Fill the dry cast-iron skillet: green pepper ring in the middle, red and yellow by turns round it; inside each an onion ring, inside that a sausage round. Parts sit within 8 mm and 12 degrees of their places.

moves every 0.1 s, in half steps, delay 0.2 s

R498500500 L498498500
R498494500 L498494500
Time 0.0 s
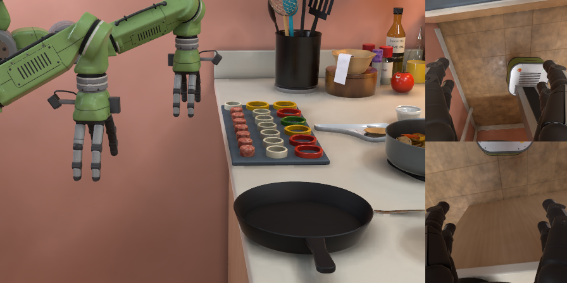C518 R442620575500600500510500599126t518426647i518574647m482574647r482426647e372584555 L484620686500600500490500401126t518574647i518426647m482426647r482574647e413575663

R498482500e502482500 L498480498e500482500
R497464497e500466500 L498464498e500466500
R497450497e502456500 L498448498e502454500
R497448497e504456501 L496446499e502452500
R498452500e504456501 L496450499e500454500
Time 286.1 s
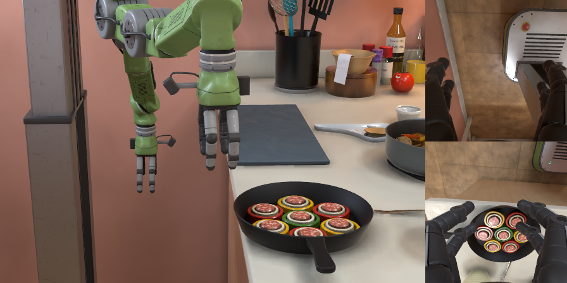C518 R501599527501600500487500599059t518462646i518538646m482538646r482462646e469557594 L450697747500600500503500400126t518574647i518426647m482426647r482574647e449573700

hold
hold
hold
hold
hold
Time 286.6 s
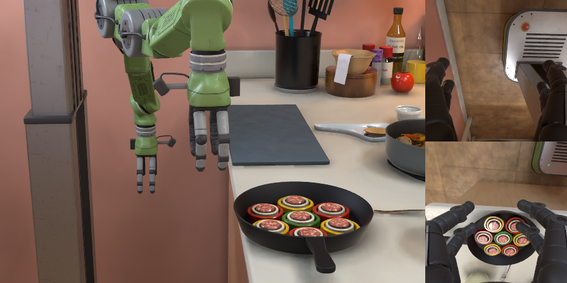C518 R498600526500600500487500599059t518462646i518538646m482538646r482462646e468558594 L451697746500600500503500400126t518574647i518426647m482426647r482574647e449573700

hold
hold
hold
hold
hold
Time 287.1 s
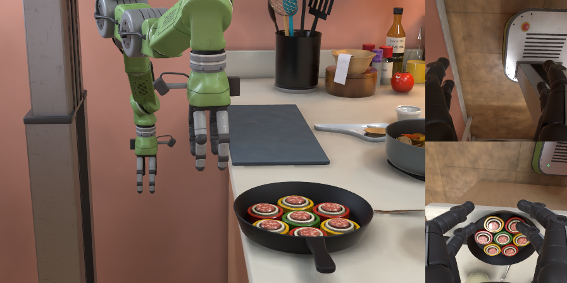C518 R498600527500600500487500599059t518462646i518538646m482538646r482462646e468558594 L451697746500600500503500400126t518574647i518426647m482426647r482574647e449573700

hold
hold
hold
hold
hold
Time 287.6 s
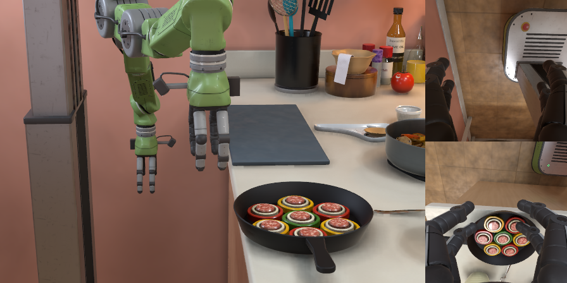C518 R498600526500600500487500599059t518462646i518538646m482538646r482462646e468558594 L451697746500600500503500400126t518574647i518426647m482426647r482574647e449573700

done
